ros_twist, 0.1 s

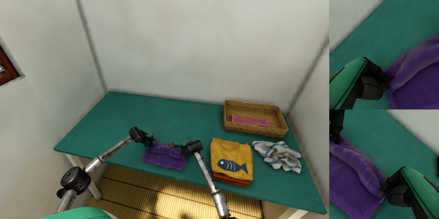R 711 -91 847, -9 11 -99, 97 24 -6, 0, tips 14 67 112, 20 44 121, 4 50 123, -12 48 121, -28 50 109. L 723 121 848, -5 0 -100, -100 -2 5, 0, tips 19 -47 122, 21 -60 127, 4 -50 123, -13 -48 122, -27 -51 109. Base. Camera 141 -189 1651, 74 25 -62, 30 -95 -4

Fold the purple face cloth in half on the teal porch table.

right_twist: {linear: {x: -0.060, y: 0.006, z: -0.024}, angular: {x: 0.01, y: -0.05, z: -0.13}}
right_gripper: {position: 0.000}
right_thumb: {thumb_x: 0.000, thumb_y: 0.000, thumb_z: 0.000}
right_index: {index_x: 0.000, index_y: 0.000, index_z: 0.000}
right_middle: {middle_x: 0.000, middle_y: 0.000, middle_z: 0.000}
right_ring: {ring_x: 0.000, ring_y: 0.000, ring_z: 0.000}
right_little: {little_x: 0.000, little_y: 0.000, little_z: 0.000}
left_twist: {linear: {x: -0.027, y: 0.016, z: -0.013}, angular: {x: 0.02, y: -0.04, z: -0.17}}
left_gripper: {position: 0.000}
left_thumb: {thumb_x: 0.000, thumb_y: 0.000, thumb_z: 0.000}
left_index: {index_x: 0.004, index_y: 0.012, index_z: -0.003}
left_middle: {middle_x: 0.000, middle_y: 0.000, middle_z: 0.000}
left_ring: {ring_x: 0.000, ring_y: 0.000, ring_z: 0.000}
left_little: {little_x: 0.000, little_y: 0.000, little_z: 0.000}
cmd_vel: {linear: {x: 0.000, y: 0.000}, angular: {z: 0.00}}
